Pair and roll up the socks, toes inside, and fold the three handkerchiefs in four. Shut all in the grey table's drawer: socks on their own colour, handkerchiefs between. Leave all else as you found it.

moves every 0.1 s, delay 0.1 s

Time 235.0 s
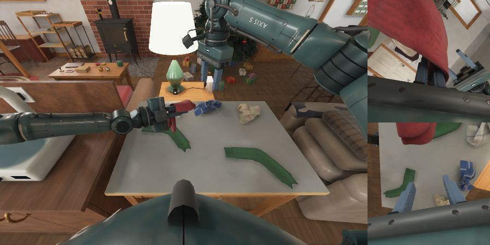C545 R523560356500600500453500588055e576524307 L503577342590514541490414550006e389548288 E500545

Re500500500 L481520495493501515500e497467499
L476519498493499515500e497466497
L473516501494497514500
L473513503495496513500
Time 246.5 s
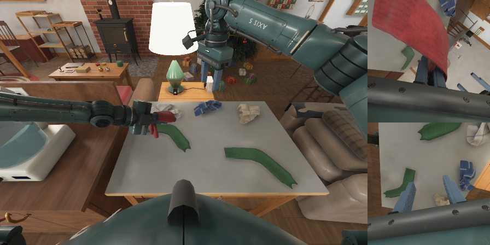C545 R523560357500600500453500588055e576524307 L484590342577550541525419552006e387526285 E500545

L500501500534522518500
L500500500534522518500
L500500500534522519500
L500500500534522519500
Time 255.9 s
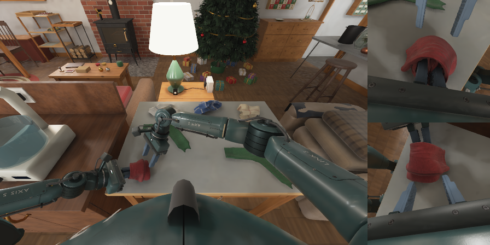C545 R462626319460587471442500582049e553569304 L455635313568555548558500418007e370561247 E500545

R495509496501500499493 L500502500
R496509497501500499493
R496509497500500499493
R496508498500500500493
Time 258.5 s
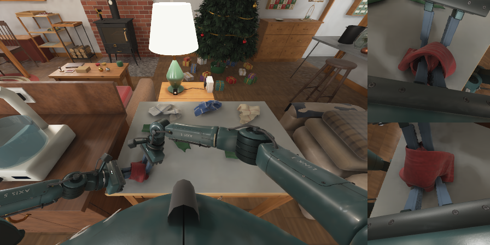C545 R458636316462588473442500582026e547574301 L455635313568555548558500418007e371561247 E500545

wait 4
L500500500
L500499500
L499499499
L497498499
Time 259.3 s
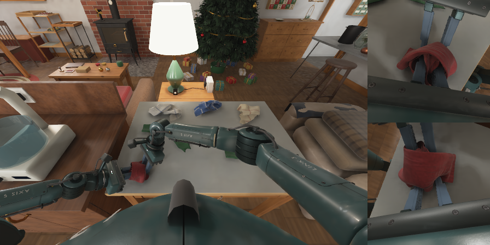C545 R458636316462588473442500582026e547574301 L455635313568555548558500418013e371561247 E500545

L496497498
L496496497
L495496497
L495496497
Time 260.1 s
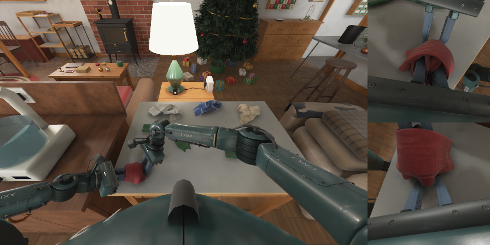C545 R458636316462588473442500582026e547574301 L451632310568555548558500418013e369558242 E500545

L495496497
L497497498
L498499498
hold
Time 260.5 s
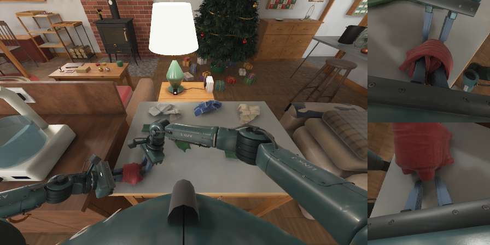C545 R458636316462588473442500582026e547574301 L449631309568555548558500418013e368557240 E500545

hold
hold
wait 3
R500497500500500500540
R500493500500500500540 L500499500
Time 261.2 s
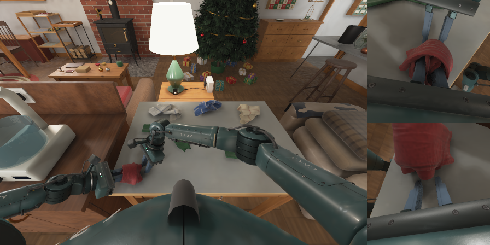C545 R458636316462588473442500582026e547574301 L449631309568555548558500418013e368557239 E500545

R500492500500500500540
R500494500500500500540
R498497500500500500540
R497499499500500500533
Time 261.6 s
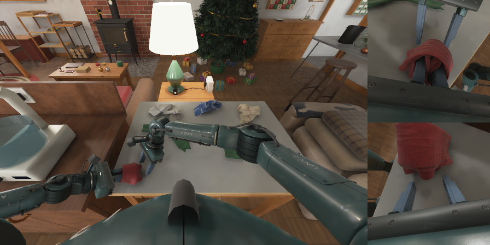C545 R458633316462588473442500582063e547572302 L449630309568555548558500418013e368556239 E500545

R495500497
R494501497
R493501497
R493501497
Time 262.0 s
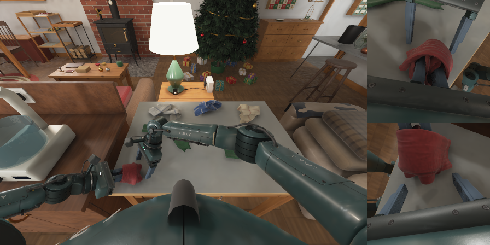C545 R456633315462588473442500582091e545572301 L449630309568555548558500418013e368556239 E500545

R493501496
R493502496
R493503495
R493503495
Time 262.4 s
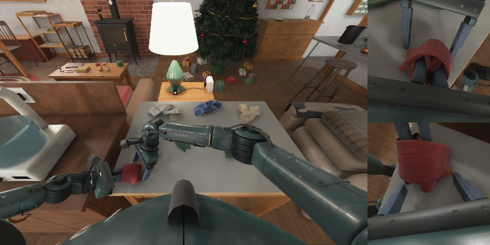C545 R453634313462588473442500582091e543573301 L449630309568555548558500418013e368556239 E500545

R493503495
R494503496
R495503497
R496503497
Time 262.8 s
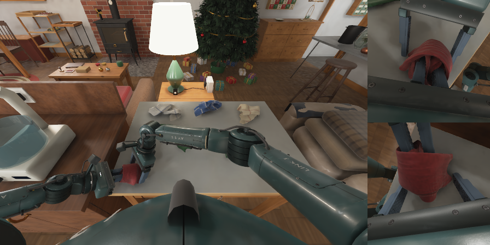C545 R450635311462588473442500582091e540573299 L449630309568555548558500418013e368556239 E500545

hold
hold
hold
hold
R500500500500500500495
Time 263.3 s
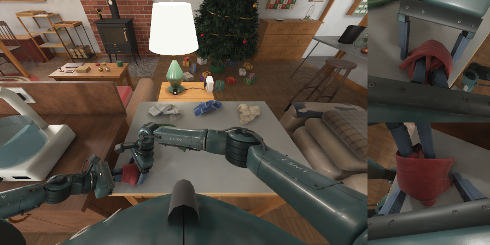C545 R449636310462588473442500582091e539574299 L449630309568555548558500418013e368556239 E500545

hold
R500500500500500500495
R500500500500500500495
hold
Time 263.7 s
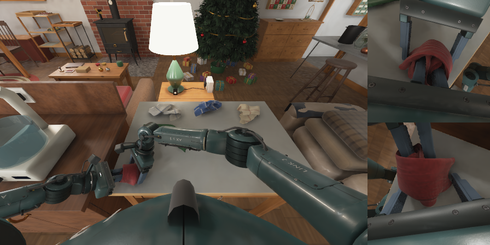C545 R449636310462588473442500582082e539574299 L449630309568555548558500418013e368556239 E500545

R500500500500500500495
hold
R500500500500500500495
hold
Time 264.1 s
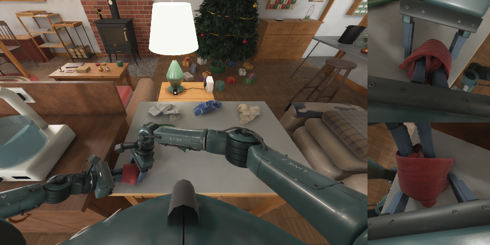C545 R449636310462588473442500582072e539574299 L449630309568555548558500418013e368556239 E500545

R500500500500500500495
hold
R500500500500500500495
hold
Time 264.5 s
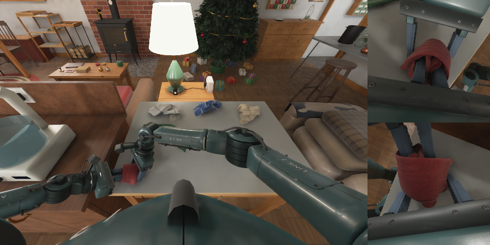C545 R449636310462588473442500582062e539574299 L449630309568555548558500418013e368556239 E500545

R500500500500500500495
hold
R500500500500500500495
hold
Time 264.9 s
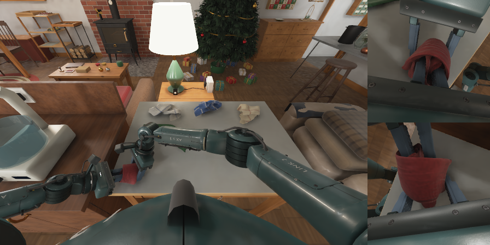C545 R449636310462588473442500582053e539574299 L449630309568555548558500418013e368556239 E500545

R500500500500500500495
hold
R500500500500500500495
hold
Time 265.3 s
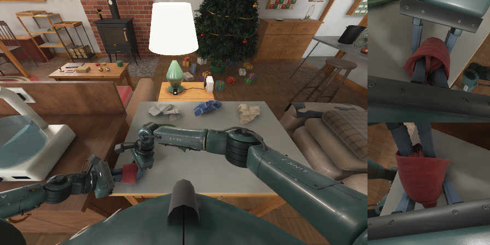C545 R449636310462588473442500582043e539574299 L449630309568555548558500418013e368556239 E500545

R500500500500500500495
hold
R500500500500500500495
hold
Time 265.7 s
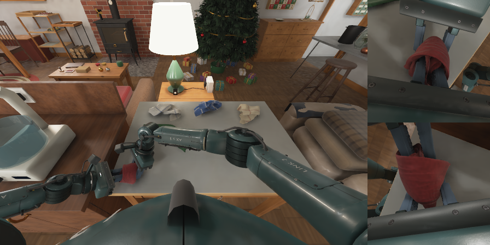C545 R449636310462588473442500582033e539574299 L449630309568555548558500418013e368556239 E500545

R500500500500500500495
hold
R500500500500500500495
hold
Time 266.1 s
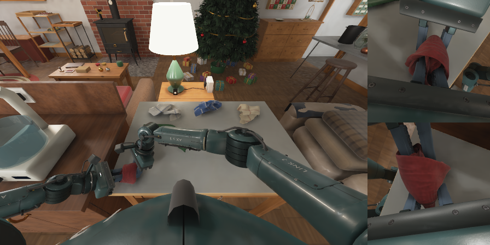C545 R449636310462588473442500582023e539574299 L449630309568555548558500418012e368556239 E500545

R500500500500500500495
hold
R500500500500500500495
hold
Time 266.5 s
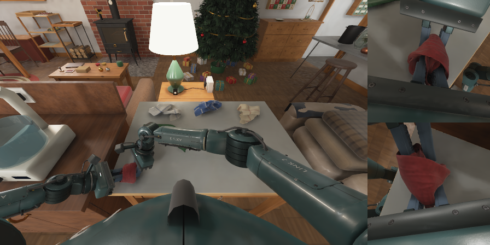C545 R449636310462588473442500582015e539574299 L449630309568555548558500418012e368556239 E500545

R500500500500500500495
hold
R500500500500500500497
hold
R500500500500500500497
hold
R499500500500500500497
hold
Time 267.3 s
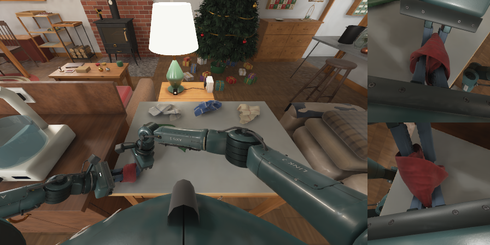C545 R449636310462588473442500582011e539574299 L449630309568555548558500418012e368556239 E500545

hold
hold
hold
L499499499
L498498498
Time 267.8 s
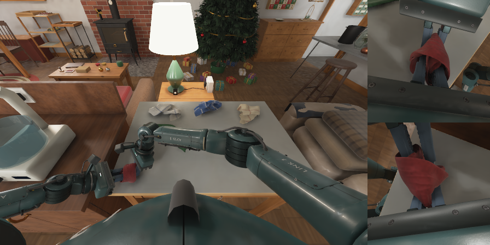C545 R449636310462588473442500582010e539574299 L448630309568555548558500418013e368556239 E500545

L497498498
R501500500 L496497498
L495496497
L495496496
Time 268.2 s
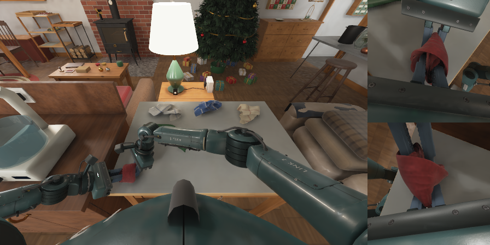C545 R449636310462588473442500582010e539574299 L447629308568555548558500418013e368555238 E500545

L495496496
L495496497
R500500500 L496496497
L496497497
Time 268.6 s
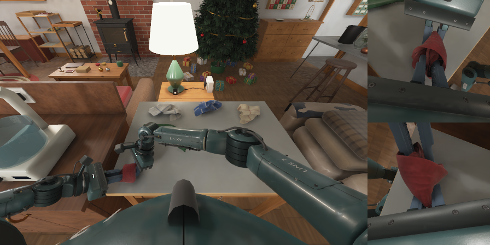C545 R449636310462588473442500582010e539574299 L445627306568555548558500418013e367552235 E500545

L496498498
L497498499
hold
hold
